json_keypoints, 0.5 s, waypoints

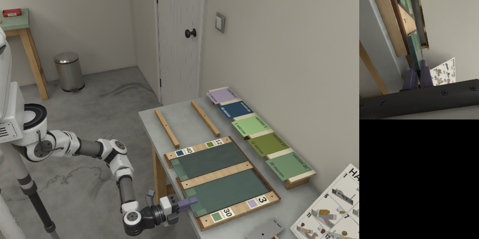R 706 -249 848, 100 2 -1, 1 0 100, 8. Base. Camera 415 -829 1732, 30 73 -62, 93 -37 1
{"arm": {"points": [586.1, -251.8, 849.1, 705.8, -249.0, 833.6, 706.2, -249.0, 861.4]}, "base": [0.0, 0.0, 0.000]}

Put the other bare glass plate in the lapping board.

{"arm": {"points": [601.7, -251.1, 848.9, 721.6, -248.2, 837.4, 721.8, -248.2, 857.4]}, "base": [0.0, 0.1, 0.000]}
